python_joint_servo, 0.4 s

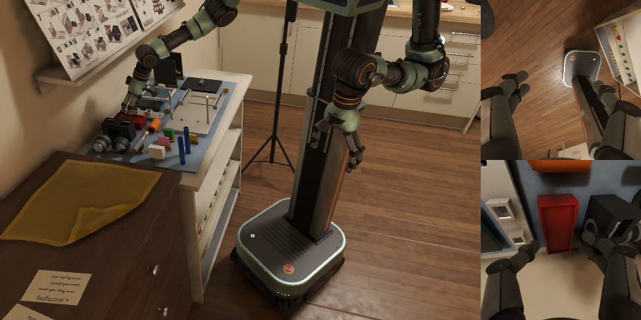R joints -1 33 65 29 -44 -51, 451 -546 78, 37 -18 -91, 73 66 16, 63, tips 0 -41 146, 12 39 146, -12 39 146. L joints -28 8 139 7 -110 96, 252 252 254, 0 0 -100, 0 -100 0, 100, tips 0 60 146, 12 -58 147, -12 -58 147. Torso joints 932. Base. Camera 886 612 789, -51 -58 -63, -76 65 2
right.servo_j([-0.019, 0.581, 1.129, 0.513, -0.775, -0.892])
right.gripper.move(0.063)
right.move_thumb(0.000, -0.041, 0.146)
right.move_index(0.012, 0.039, 0.146)
right.move_middle(-0.012, 0.039, 0.146)
left.servo_j([-0.492, 0.140, 2.422, 0.130, -1.924, 1.682])
left.gripper.move(0.100)
left.move_thumb(0.000, 0.060, 0.146)
left.move_index(0.012, -0.058, 0.147)
left.move_middle(-0.012, -0.058, 0.147)
torso.move(0.932)
base.move(0.000, 0.000, 0.000)

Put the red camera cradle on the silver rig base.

right.servo_j([0.041, 0.547, 1.005, 0.525, -0.718, -0.973])
right.move_index(0.012, 0.039, 0.147)
right.move_middle(-0.012, 0.039, 0.147)
left.servo_j([-0.491, 0.140, 2.421, 0.131, -1.925, 1.683])
left.move_thumb(0.000, 0.059, 0.145)
